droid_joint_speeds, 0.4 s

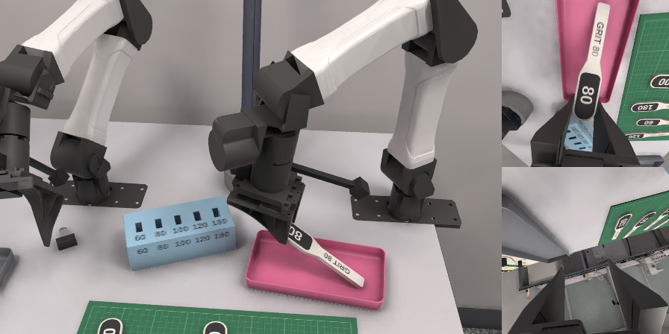R joints -18 -48 148 31 68 -10, 291 -317 113, 79 14 -60, -8 99 11, 75. L joints 59 1 110 63 85 -46, 213 77 86, -2 -12 -99, 97 -26 1, 36. Camera 797 65 693, -77 -6 -63, -8 100 0

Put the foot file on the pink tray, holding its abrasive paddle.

[0.00, 0.00, 0.00, 0.00, 0.00, 0.00, 0.00, 0.09, 0.23, 0.29, -0.52, 0.01, 0.09, 0.55]
